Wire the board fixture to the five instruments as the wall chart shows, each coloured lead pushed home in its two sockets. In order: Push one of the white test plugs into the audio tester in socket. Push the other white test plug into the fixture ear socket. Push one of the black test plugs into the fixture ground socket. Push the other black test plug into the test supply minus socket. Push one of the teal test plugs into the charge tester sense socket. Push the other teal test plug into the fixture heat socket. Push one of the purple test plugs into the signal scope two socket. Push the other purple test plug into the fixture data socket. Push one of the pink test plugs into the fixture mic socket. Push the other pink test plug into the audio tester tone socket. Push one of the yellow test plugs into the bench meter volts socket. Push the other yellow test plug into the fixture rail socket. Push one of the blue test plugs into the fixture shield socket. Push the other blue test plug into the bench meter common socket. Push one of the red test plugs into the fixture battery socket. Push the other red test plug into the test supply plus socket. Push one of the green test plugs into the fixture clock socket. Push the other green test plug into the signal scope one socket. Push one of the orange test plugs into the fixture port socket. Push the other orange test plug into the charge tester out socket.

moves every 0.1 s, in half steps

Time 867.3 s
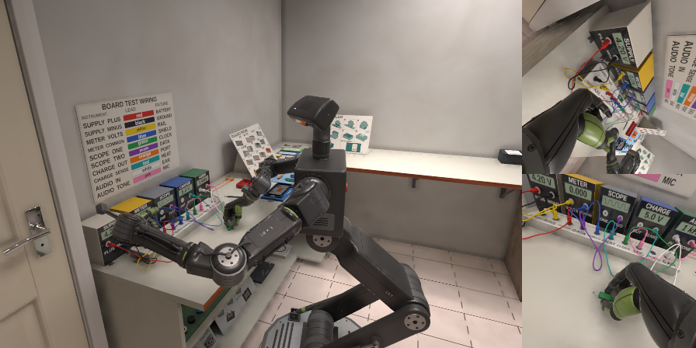C517 R462656565481592467411498546001t516535623i516558624m507544572r490540563l479539557e507619644 L406614505530490595543412478012t515472624i515434625m506456574r490460566l479461560e475615432

Rt500501500i500499500m500500497r500500497
Rt499495501i499504501m500500497l500501498
Rr499501499
Rm500500501r499501501l500500501
Rt500497501i500504501m499500506r500500505l500499505
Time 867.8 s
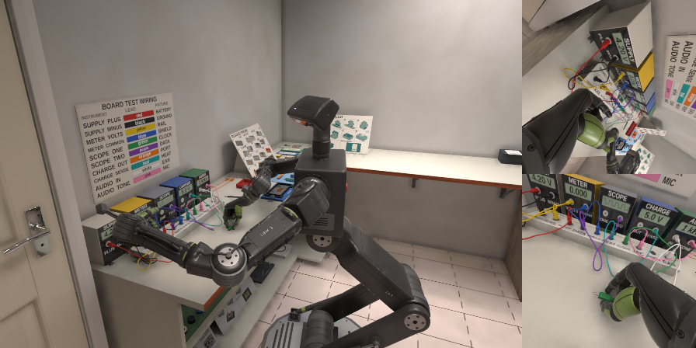C517 R462656565480592467411498546006t515531624i516561625m507544568r490540561l479540555e507619644 L406614505530490595543412478012t515472624i515434625m506456574r490460566l479461560e475615432

Rt500497501i500503501
Rm500499503r500500504
Rt500497501m500500501
hold
Rt499505500i500494500
Rt499506500
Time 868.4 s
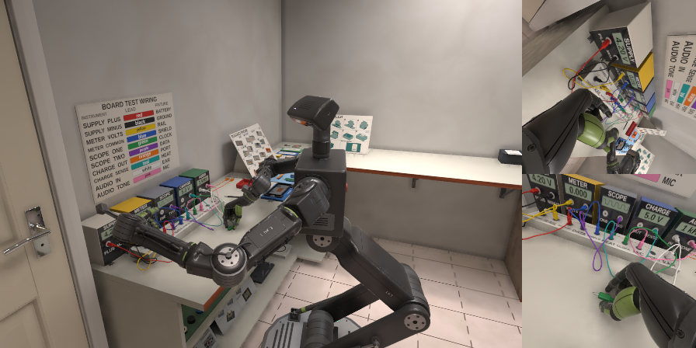C517 R462656565481592467411498546009t515530625i516564626m506543574r490540566l479539559e507619644 L406614505530490595543412478012t515472624i515434625m506456574r490460566l479461560e475615432

Rt499507500i500493500
Rt500507499i501493499
Rt500507499i501496499
R501500502t500507498i501494498
Rt501513496i502488496m500500497r500500497l500501498
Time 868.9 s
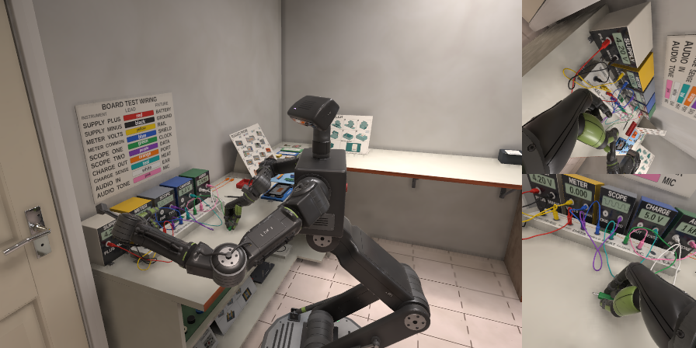C517 R463656565481592467411498546001t515534625i516558626m506543574r490540566l479539559e507619644 L406614505530490595543412478012t515472624i515434625m506456574r490460566l479461560e475615433

Rt501518493i503482493l501500497
Rt501512495i502487495m500500497r500500497l501501497
Rt500508497i501491497m500500497r500500497l501501498
Rm500500497r500500497l501500498
Rm500500497l500500498
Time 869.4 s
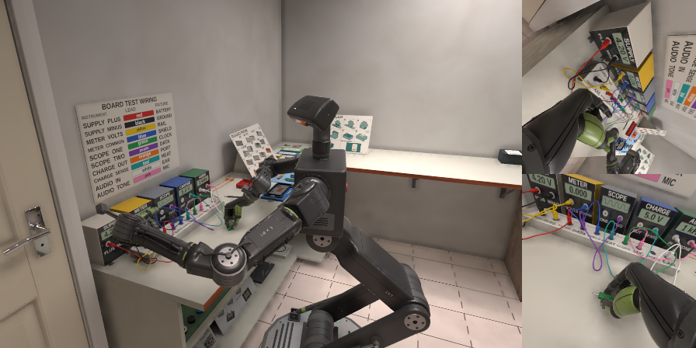C517 R462656565481592467411498546000t515535624i516557626m506544569r490540561l479540556e507619644 L406614505530490595543412478012t515472624i515434625m506456574r490460566l479461560e475615433

Rm500500497r500500497l500500498
hold
Rm500500497r500501498l500501498
R502494503
R501480512t501510498i502490497m500501497r500501498l500501498
R498462521t501510497
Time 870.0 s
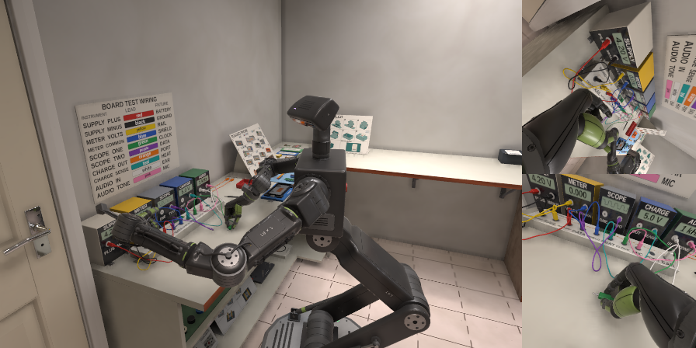C517 R462654566480592467411498546001t515535624i516557626m506544565r490541558l478541552e507618645 L406614505530490595543412478012t515472624i515434625m506456574r490460566l479461560e475615432

R495444534r500501498l500501499
R491430546
R488426551e531446542
R487428554m500500499r499501499
R486432555
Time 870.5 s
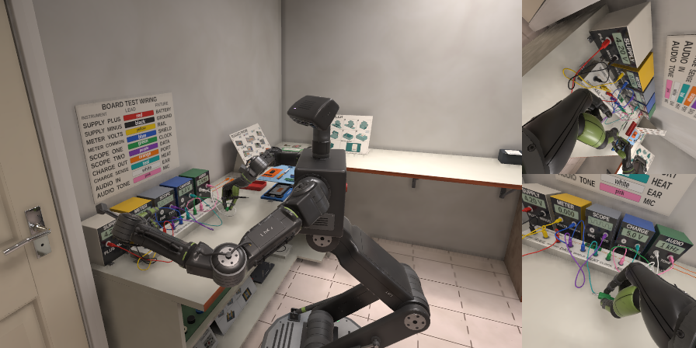C517 R460637578480592467411498546001t515535624i517557626m506545563r490542556l478542551e514606654 L406614505530490595543412478012t515472624i515434625m506456574r490460566l479461560e475615432

R484434559
R482434560
R482434560
R482436560
R481436561
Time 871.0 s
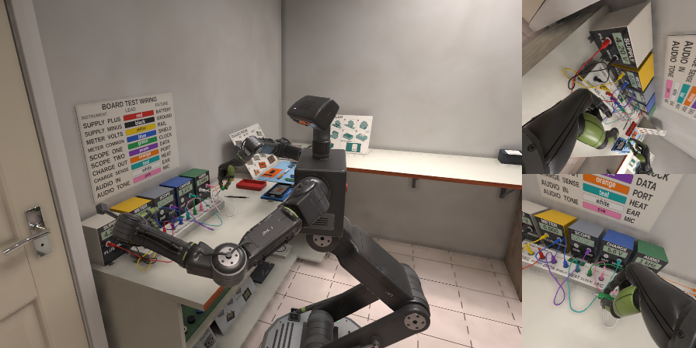C517 R455619594481592467411498546001t515535624i517558626m506545563r490542556l478542551e525597661 L406614505530490595543412478012t515472624i515434625m506456574r490460566l479461560e475615432

R479438560
R479438560e523474511 Le498500501
R481436561
R482436560t502509497r500501500
R481436559
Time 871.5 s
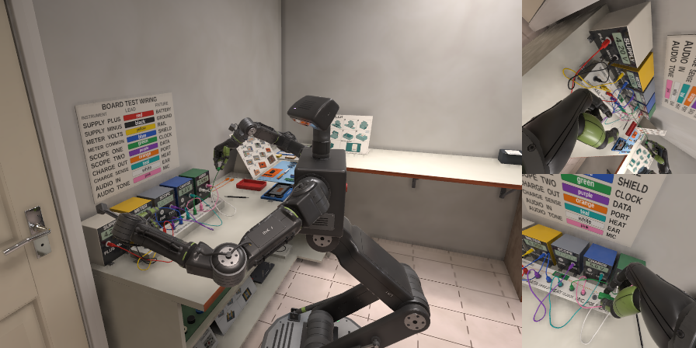C517 R449602611481592467411498546001t515535624i517558626m506545562r490543556l478542551e531591663 L406614506530490595543412478012t515472624i515434625m506456574r490460566l479461560e475615432

R480436557
R479434555
R480432554501500502500
R482432553
R482428550
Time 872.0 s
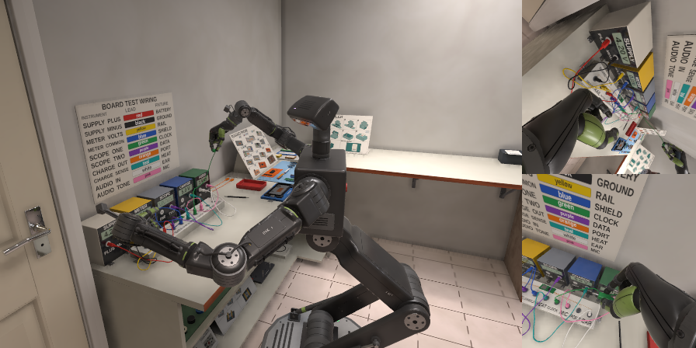C517 R443584626481592467411498546001t516535624i517557626m506545562r490543556l478542551e528586662 L406614506530490595543412478012t515472624i515434625m506456574r490460566l479461560e475615432

R483424545
R487428539t502511497i501489496
R493446528t502513496i501487495e485468486
R496466515t502510497i501490496e494476492
R500482507
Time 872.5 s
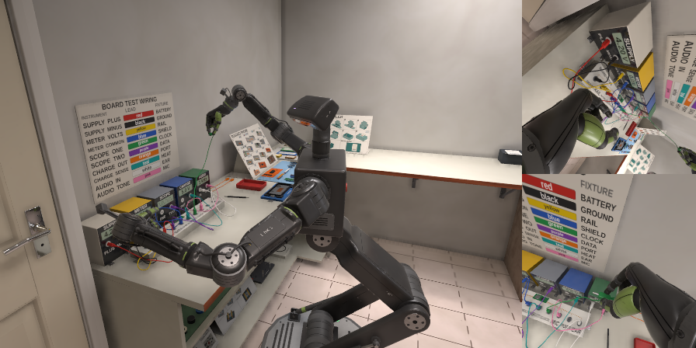C517 R440568635481592467411498546001t516535624i516557626m506545562r490543556l478542551e523577658 L406614506530490595543412478012t515472624i515434625m506456574r490460566l479461560e475615432

hold
Rt501510497
hold
hold
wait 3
R515496484
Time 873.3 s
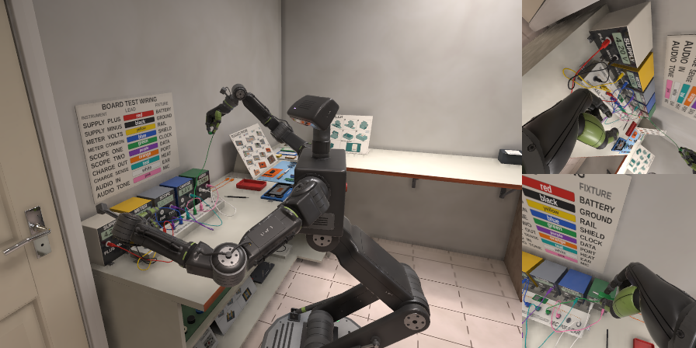C517 R440568636481592467411498546001t517535624i516557625m506545562r490543556l478542551e523577658 L406614506530490595543412478012t515472624i515434625m506456574r490460566l479461560e475615432

R533492464
R549490442
R560488426
R561488418t500511497i502489496 L500498493
R557490416t500513496i502487495 L495498486
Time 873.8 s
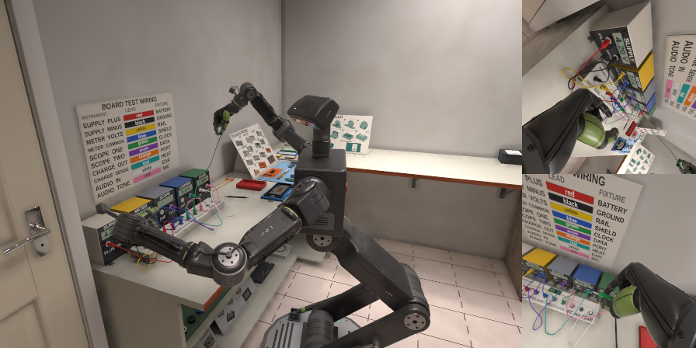C517 R452566619480592467412497547001t517535624i516557625m506545562r490543556l478542551e525576659 L406614505530491595543412478012t515472624i515434625m506456574r490460566l479461560e475615432

R549494412t500515495i502485494 L493498483
R544498408t501517495i503483494e481472481 L491498484
R535500405t501519494i503482493e486458478 L493498483
R525504402t502520493i504480492e478456469 L494498485
R516508399t502520492i504479491e463460460 L494496485
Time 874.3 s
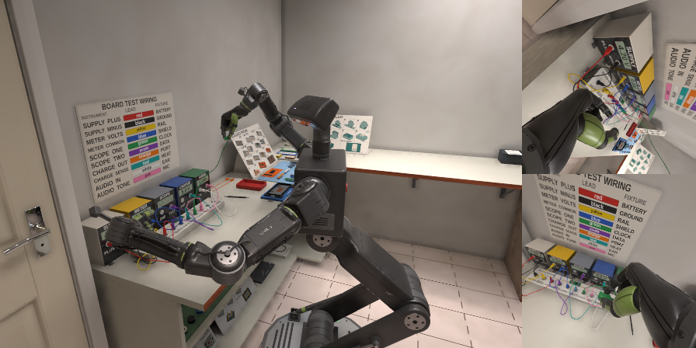C517 R462566593480592467411497546000t516536625i517557626m506545562r490543556l478542551e521567654 L404614500530490595543412478012t515472624i515434625m506456574r490460566l479461560e474614433

R507512401499500498500e465454456 L494498485
R501514403497504500500t504519492e463454450 L493498488
R496518404494508499500e453464440 L495498486
R489522404494510499500t504518494i503482493e449472433 L495498486
R484524407494512499500t504520493i504480492 L495496486
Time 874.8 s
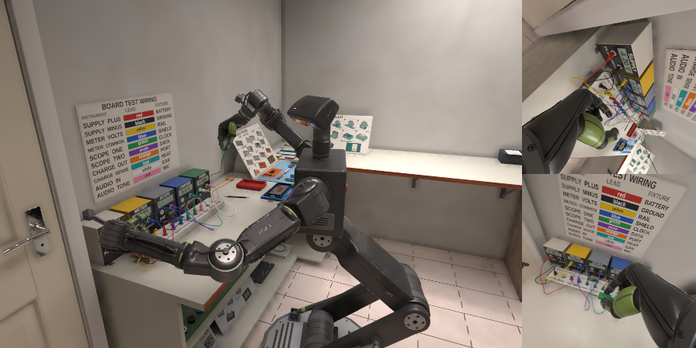C517 R461571566479592466414499551000t515535624i516557626m506545562r490543556l478542551e509556638 L401614496530490595542412478012t515472624i515434625m506456574r490460566l479461560e473613434

R481526410492514499500 L495496486
R477530411490514500500i504480491 L493496488
R473536416493514500500 L493498488
R470542418493514500500t502517494i503483493e468488422 L495498486
R468546422493516500500t502511497i502489496e477484425 L495496486
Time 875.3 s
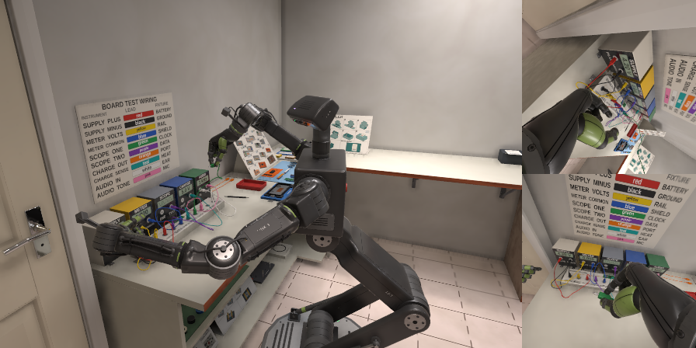C517 R454579543476590463421503561000t516535624i516556625m506545562r490543556l478542551e496553617 L399614492530491595542412478012t515472624i515434625m506456574r490460566l479461560e471611436

R467550428493516500500i502490497e474500427 L496496488
R464558434490514500500t502513496i502488496e469518431
R462566441490514500500t501515495i502486495
R462572451493514500500t502517494i503483493
R462576458493514500500t502519493i504481492
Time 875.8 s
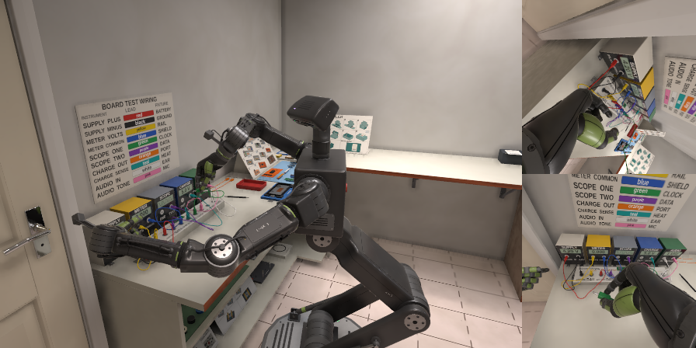C517 R441598523470587460431509572000t516535625i516557626m506545562r490543556l478542551e488558598 L398614490530491595542412478012t515472624i515434625m506456574r490460566l479461560e471611437

R464582472493514500500t502520492i504479491
R469588488493514500500
R477590509491514502500t503520493e473576497
R483586525491514502500t504517494i503483493e475586513
R490564527494512499500t504515495i503485494e483574517
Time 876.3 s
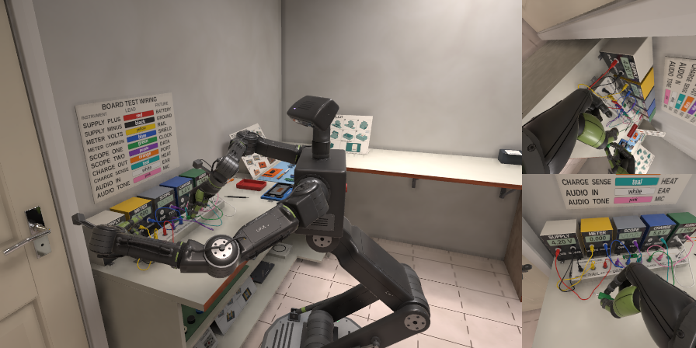C517 R433620520465584459441514579000t515535624i516556625m506545562r490543556l478542551e481576594 L398614490530491595542412478012t515472624i515434625m506456574r490460566l479461560e471611437

R498536521497508500500t502510497i501491497l500500499e491556514
R503516510
R502504503
hold
hold
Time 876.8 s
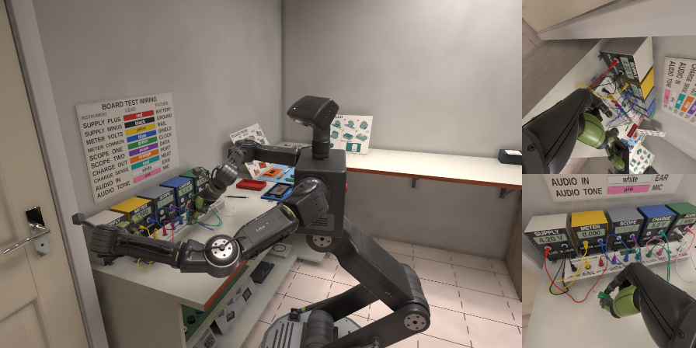C517 R432628524464584459445516582001t517535625i516557626m506545562r490543556l478542550e480583596 L398614490530491595542412478012t515472624i515434625m506456574r490460566l479461560e471611437

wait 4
L502496503
hold
hold
Rt500510497
hold
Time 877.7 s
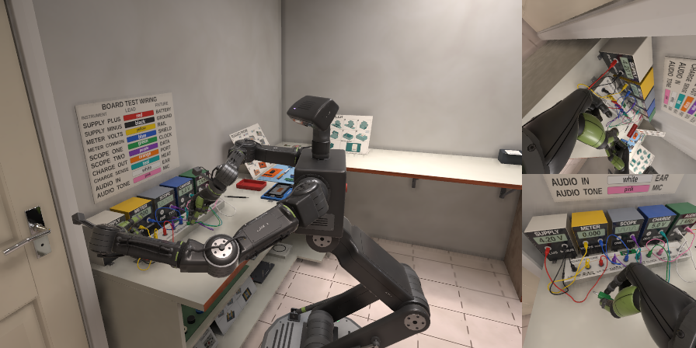C517 R432628524464584459445516582001t517535625i516557626m506545562r490543556l478542550e480583596 L398614490530491595542412478012t515472624i515434625m506456574r490460566l479461560e470611437

R503492510
R501486529
R501478549496506498500
R498472566492520496500
R496470572489530495500
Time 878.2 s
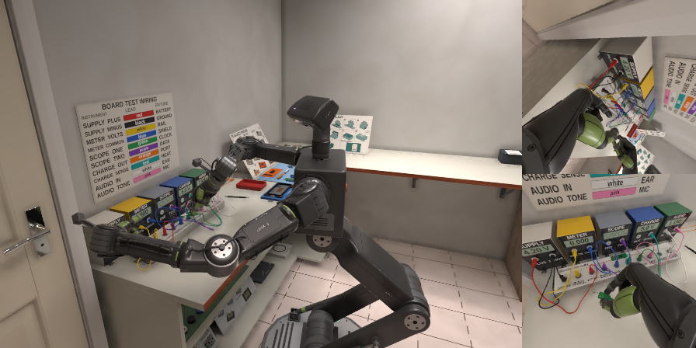C517 R431623535461582459453521586001t516535625i516557626m506545562r490543556l478542550e481582604 L398614490530491595542412478012t515472624i515434625m506456574r490460566l479461560e470611437

R493472572488536494500e510490537
R490476571487538492500e509494533
R483480572485540493500e509500533
R476488572485540493500e507504527
R468494571487538492500e507506522
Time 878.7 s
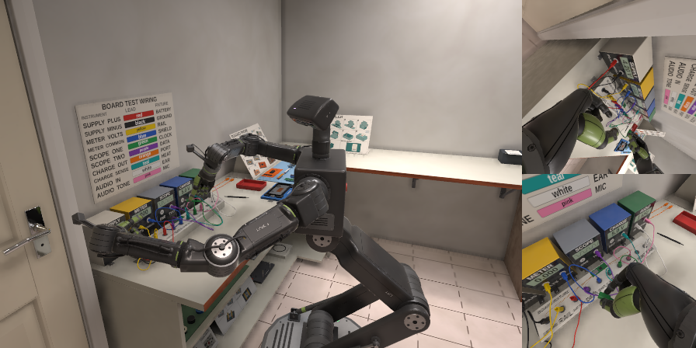C517 R427618553453580463485534593001t516535625i516557626m506545562r490543556l478542550e484582615 L398614490530491595542412478012t515472624i515434625m506456574r490460566l479461560e471611437

R460500567487538492500
R453506561488540494500
R449516549488540494500
R444524536486538495500t500511497i502489496
R441536524488532497500t500513496i502487495
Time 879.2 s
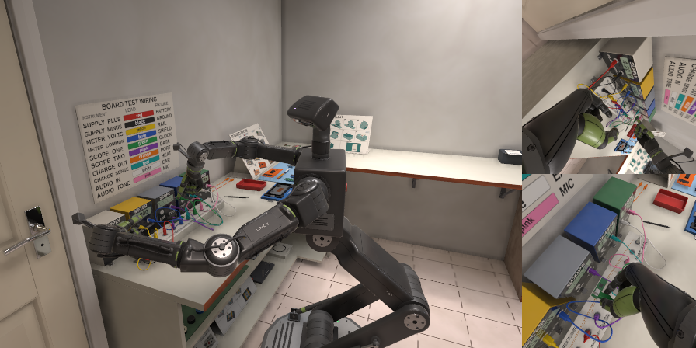C517 R411623569445579472524546585001t516535625i516557626m506545562r490543556l478542550e483586614 L398614490530491595542412478012t515472624i515434625m506456574r490460566l479461560e471611437

R443550514493522498500t500515495i503485494
R458552506497512500500t501517494i503483493
R478540504t501519493i503482492
R492524503t502521492i503480491
Rt502518494i503483493e499502496
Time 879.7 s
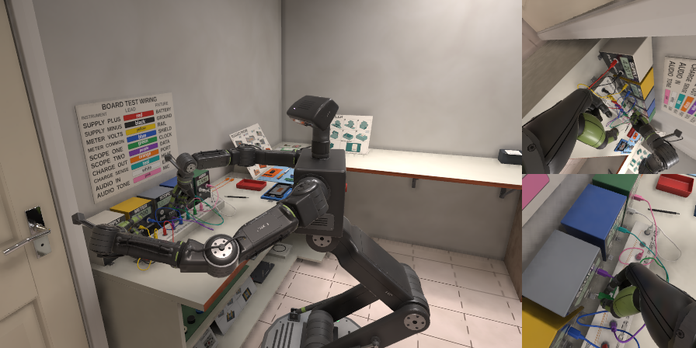C517 R403634571444579475531548582000t515536624i520556626m506545562r490543556l478542550e481592606 L398614490530491595542412478012t515472624i515434625m506456574r490460566l479461560e471611437

Rt501512496i501489496
Rt503509497i496490496
Ri500490497
Rt504510497i501491497
hold
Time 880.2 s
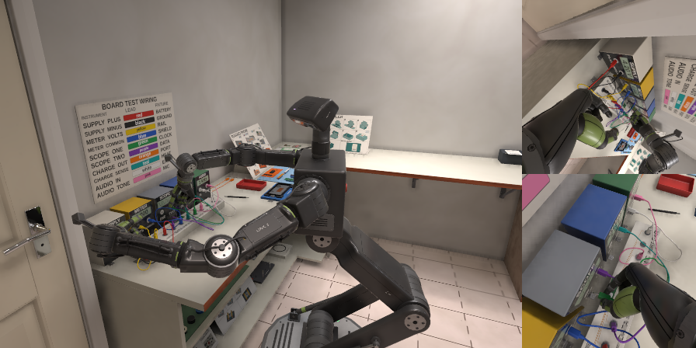C517 R403633571444579475531548582001t516535624i516557626m506545562r490543556l478542550e481591606 L398614490530491595542412478012t515472624i515434625m506456574r490460566l479461560e471611437

hold
hold
R499504498498506501500
R496512495500512503500
R493520490502516506500
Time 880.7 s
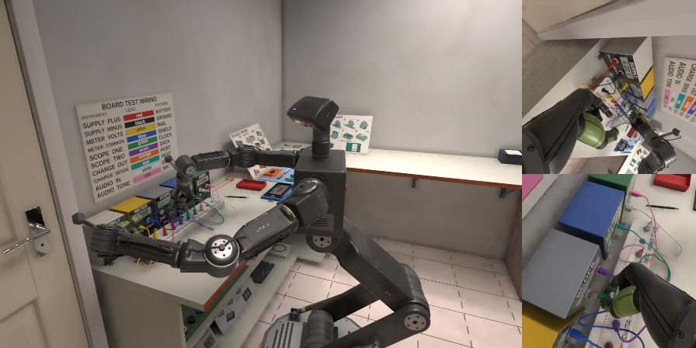C517 R401636570442578478535548580001t516535624i516557626m506545562r490543556l478542550e480592605 L398614490530491595542412478012t515472624i515434625m506456574r490460566l479461560e471611437

R490522490503520508500e494532458 Le498500504
R492516493502516503500t500510497e493530460
R494508499501508502500t500512496i502489496e497514475 Le501498502
Rt500511497i502490497
hold
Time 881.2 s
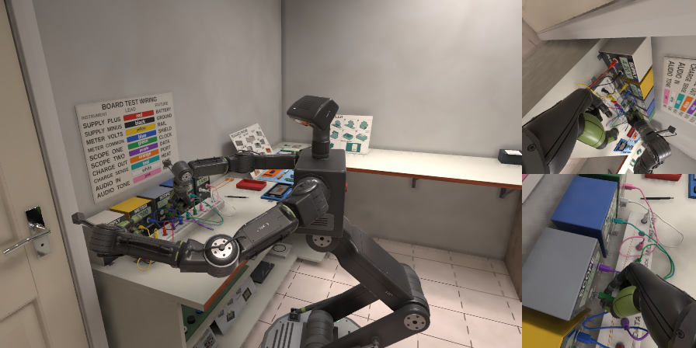C517 R399639569438577485541548577001t516535624i516557626m506545562r490543556l478542550e479597598 L398614490530491595542412478012t515472624i515434625m506456574r490460566l479461560e471611437

hold
hold
hold
hold
R500496503
R497496502
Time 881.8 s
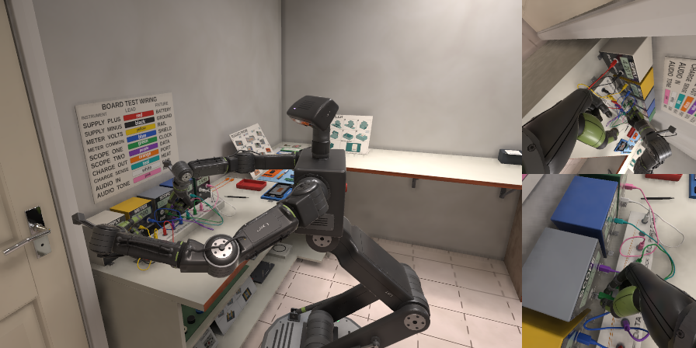C517 R399639569438577485541548577001t515535624i516557626m506545562r490543556l478542550e479597598 L398614490530491595542412478012t515472624i515434625m506456574r490460566l479461560e471611437

R497496502
R498498504
R498498504
R496498505t501511497i501488496
Rt502513496i502486495
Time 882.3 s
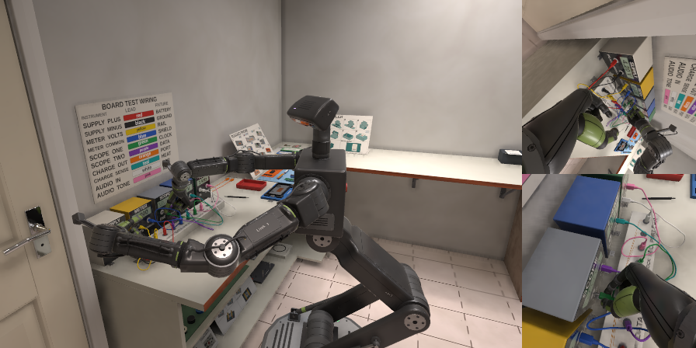C517 R398639569438577485541548577000t514536624i516558626m506545562r490543556l478542550e479597597 L398614490530491595542412478012t515472624i515434625m506456574r490460566l479461560e471611437

Rt502515495i502484494
Rt503517494i503482493
Rt503519493i503480492
Rt504521492i504478491
hold
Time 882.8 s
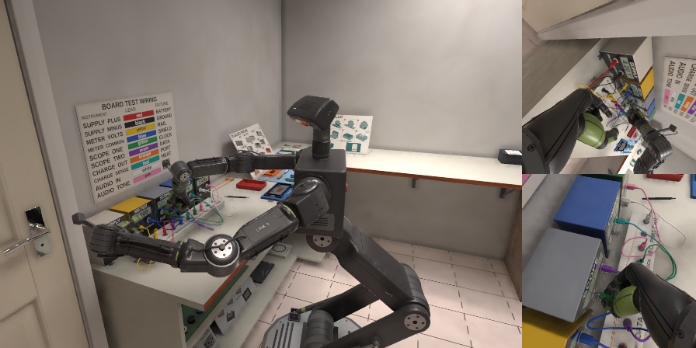C517 R398639569438577485541548577000t513537624i516558626m506545562r490543556l478542550e479597597 L398614490530491595542412478012t515472624i515434625m506456574r490460566l479461560e470611437

hold
R503498500
R507498500
R509498498
R509498498t503514496i501484494
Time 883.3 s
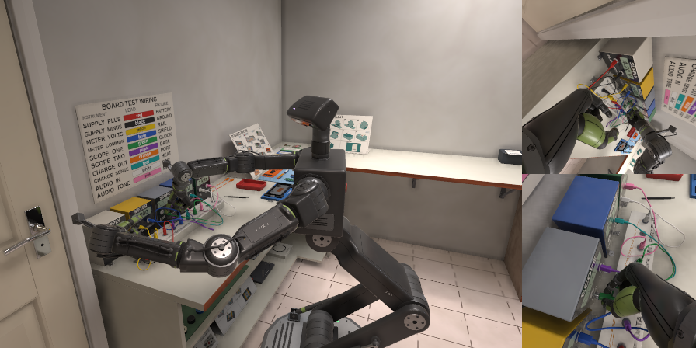C517 R398639569438577485541548577000t514537624i517557626m506545562r490543556l478542550e479597598 L398614490530491595542412478012t515472624i515434625m506456574r490460566l479461560e470611437

R507496500t502509497i500489496
hold
hold
Rt502511497
hold
hold
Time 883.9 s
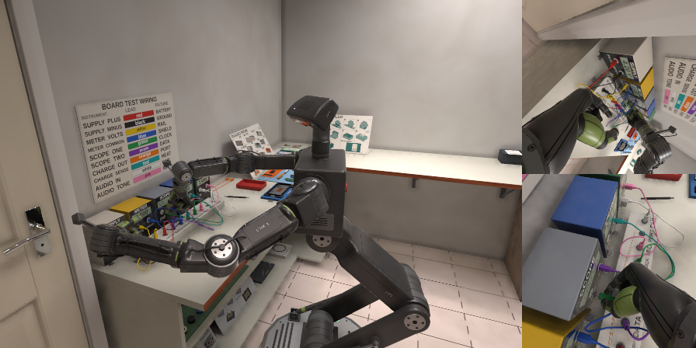C517 R399639569438577485541548577001t514535624i516557626m506545562r490543556l478542550e479597598 L398614490530491595542412478012t515472624i515434625m506456574r490460566l479461560e471611437

R504498502
R504496505
hold
R501496504
R501496504
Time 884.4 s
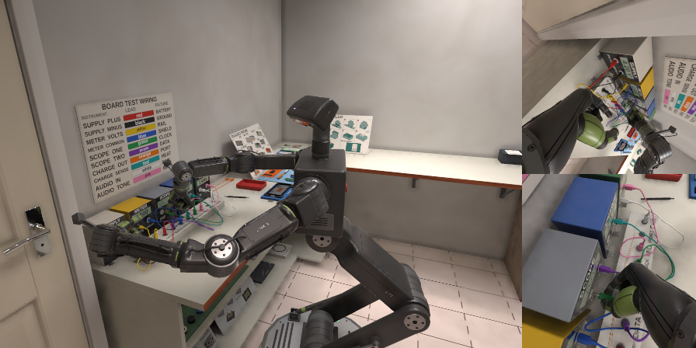C517 R399639569438577485541548577001t514535625i516557626m506545562r490543556l478542550e479597598 L398614490530491595542412478012t515472624i515434625m506456574r490460566l479461560e471611437

hold
R500496503
R500498503
R500498503
R500498503
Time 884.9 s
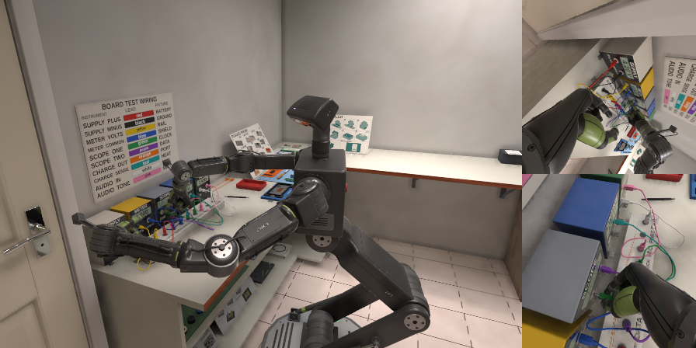C517 R398638570438577485541548577001t514535625i516557626m506545562r490543556l478542550e479597598 L398614490530491595542412478012t515472624i515434625m506456574r490460566l479461560e471611437

R500498503
R500498503
R503498500t503512497i502488496
hold
hold
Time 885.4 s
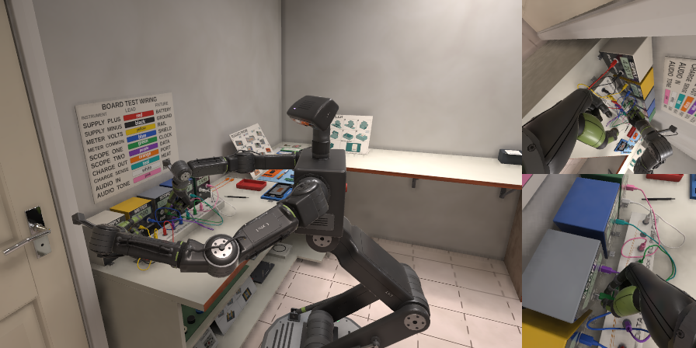C517 R398638570438577485541548577001t514536625i516557626m506545562r490543556l478542550e479597598 L398614490530491595542412478012t515472624i515434625m506456574r490460566l479461560e471611437

hold
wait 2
R501498504t502511496i502489496
R498498504
Ri502488496
R500496503t504513496i503485495
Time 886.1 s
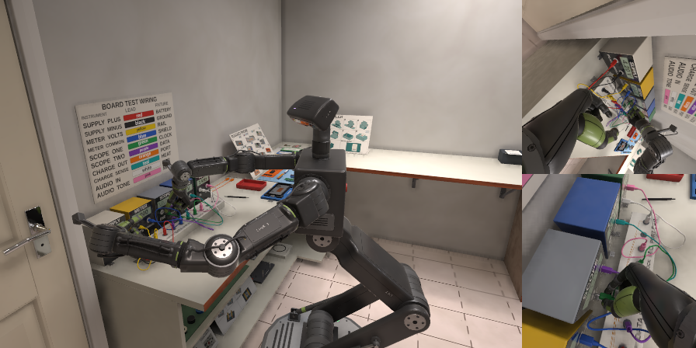C517 R398638570438577485541548577000t513536624i516558626m506545562r490543556l478542550e479597597 L398614490530491595542412478012t515472624i515434625m506456574r490460566l479461560e471611437

Rt504515495i503483494
Rt504517495i503481493
Rt505518494i503479492
Rt505520493i503478491
Ri501477490
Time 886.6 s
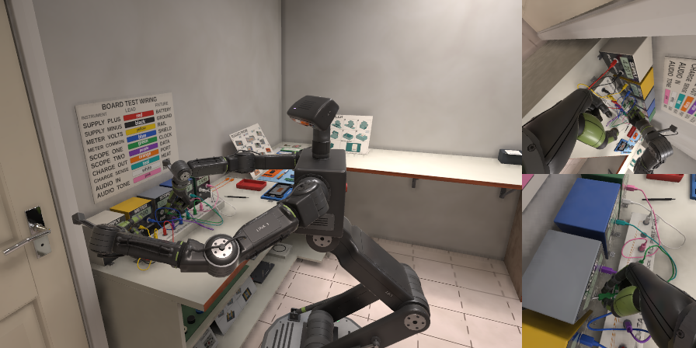C517 R397638570438577485541548577000t512537624i524555626m506545562r490543556l478542550e479597597 L398614490530491595542412478012t515472624i515434625m506456574r490460566l479461560e470611437

Rt506517494i496482492
Rt508511497i497488495
Rt509510497i498490496
Rt509510497
Ri501490496
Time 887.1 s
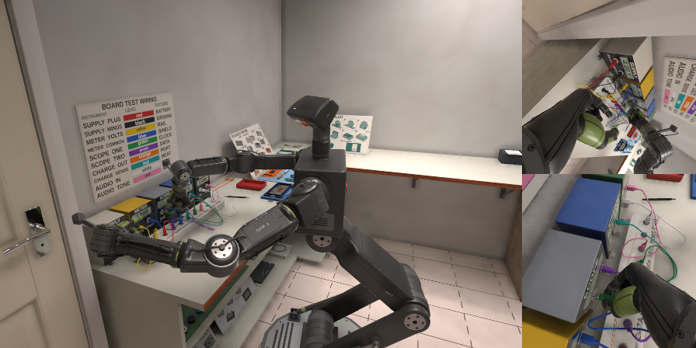C517 R398638570438577485541548577001t512535624i516557626m506545562r490543556l478542550e479597597 L398614490530491595542412478012t515472624i515434625m506456574r490460566l479461560e471611437

Rt504513496i502487495
Rt504517495i503484494l501500501
R500500503t505525491i504476490m500500501r500500501
R499500498t507534484i506467482
R499500496t509536482i507464479
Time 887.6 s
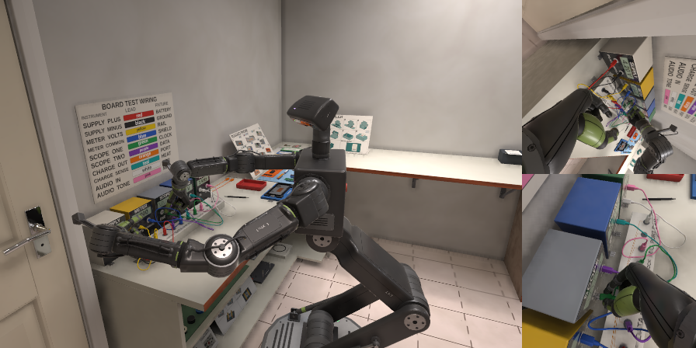C517 R397638570438577485541548577000t511537624i517557626m506545563r490543556l478542551e479597597 L398614490530491595542412478012t515472624i515434625m506456574r490460566l479461560e471611437

R499500496t509534483i506465480r500500499
Rt509526489i504473487m500500499l500500499
R502496503t509518494i503480492m500501498r500500498
R505494506t509517495i503482493m500500499
R505492506t509518494
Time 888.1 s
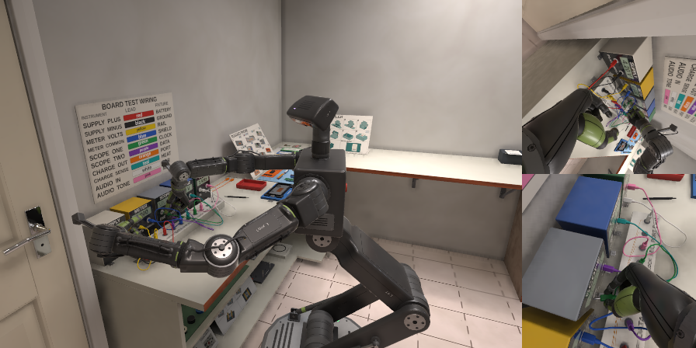C517 R397638569438577485541548577000t508537624i516556626m506545562r490543555l478542550e479597596 L398614490530491595542412478012t515472624i515434625m506456574r490460566l479461560e471611437

R504496502i503481492
hold
R502500499
hold
hold
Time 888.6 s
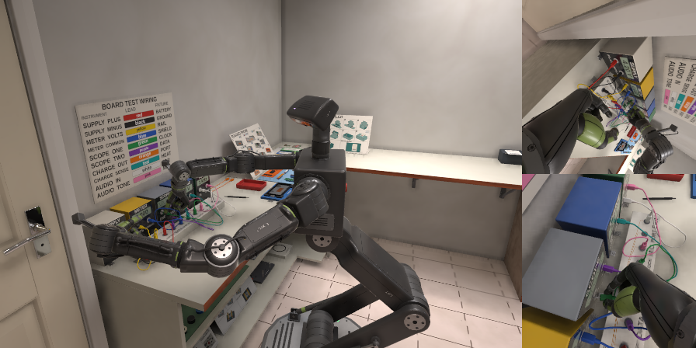C517 R397638569438577485541548577000t509536624i516556626m506545562r490543555l478542550e479597596 L398614490530491595542412478012t515472624i515434625m506456574r490460566l479461560e471611437

hold
hold
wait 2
R506498501t507516495i503484494r500500501
Rt506513496i502486495
R507498500t506511497i501488496l500500501
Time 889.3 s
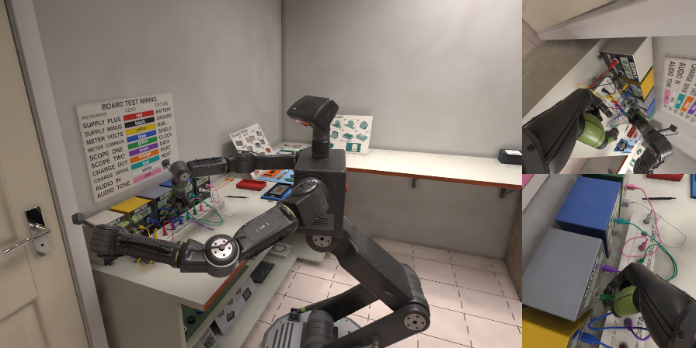C517 R397638569438577485541548577000t510536624i516557626m506545562r490543556l478542550e479597596 L398614490530491595542412478012t515472624i515434625m506456574r490460566l479461560e471611437

Rt506510498i501489497m500500501
Rt505510498i502490497
Rt504510498i502491497m500500502r500499501l501500501
Rl501499501
Rt503510497i501491497m500499502r500499502l501499502
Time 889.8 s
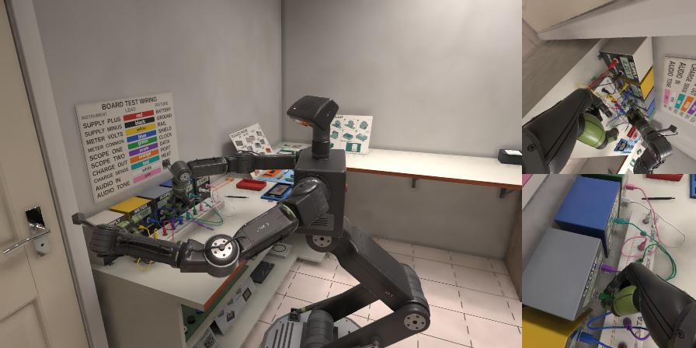C517 R398638569438577485541548577001t513535625i517557626m506545564r490542557l478541552e479597597 L398614490530491595542412478012t515472624i515434625m506456574r490460566l479461560e471611437

Rt503509497m500499502
Rr500500502
Rm500500502l500500501
R505500504i501491498
R506502508t502509498
